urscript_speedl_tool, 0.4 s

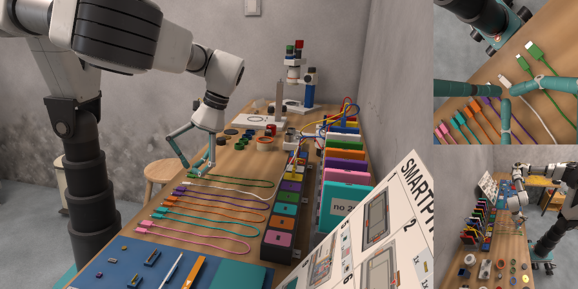R -77 383 767, -34 94 0, 94 34 -1, 12, tips 0 -12 167, 10 6 168, -11 7 168. Base. Camera 409, 0 36 93, 100 1 0

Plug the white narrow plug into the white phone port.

speedl(in_tool([-0.002, 0.017, 0.040, 0.00, 0.12, 0.32]), a=5)
rq_move(237)
set_thumb([0.000, 0.000, 0.000])
set_index([0.000, 0.000, 0.000])
set_middle([0.000, 0.000, 0.000])
set_base([0.000, 0.000, 0.000])
